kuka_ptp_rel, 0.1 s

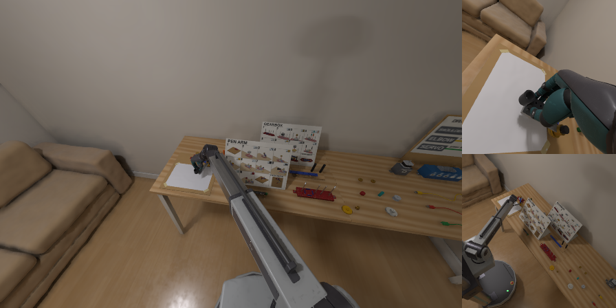R joints -33 83 253 26 -53 -47, 684 513 95, 1 1 -100, 35 94 1, 15, tips 14 32 122, 23 62 123, 6 62 123, -8 29 64, -17 31 57. Torso joints 687. Base. Camera 36 186 872, 72 11 -68, 16 -99 0

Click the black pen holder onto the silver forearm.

PTP_REL {A1 0.07, A2 -0.19, A3 -2.0, A4 0.10, A5 0.13, A6 -0.19}
GRIP(0.6)
